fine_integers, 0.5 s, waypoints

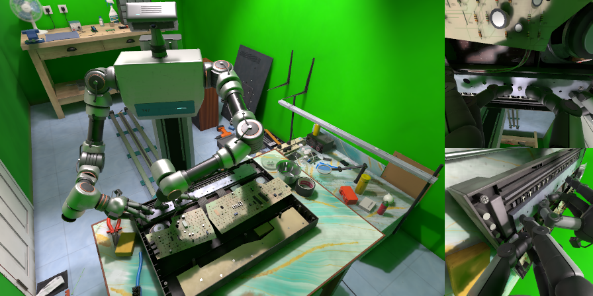R 512 -104 65, 3 78 -63, -20 62 76, 0, tips 0 26 136, 23 9 155, 0 34 156, -23 9 155. L 459 2 56, -19 -1 -98, 34 -94 -6, 19, tips 0 19 129, 23 -103 129, 0 -17 130, -23 -102 129. Base. Camera 1162 116 882, -79 11 -61, 13 99 0
51224,-10449,6524,-2574,27251,12971,0,0,2614,13579,2303,921,15536,0,3395,15565,-2303,910,15521,45911,192,5583,-30530,-5392,2981,1860,0,1911,12854,2303,-10251,12903,0,-1719,13038,-2303,-10215,12927,0,0,0

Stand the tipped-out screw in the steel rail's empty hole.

51298,-10436,6203,-2605,27263,12883,0,0,3226,13087,2303,-162,15164,0,2188,15417,-2303,901,15521,46146,258,5096,-30919,-2443,3027,1877,0,1980,12860,2303,-10262,12893,0,-1731,13030,-2303,-10183,12957,-58,-25,1
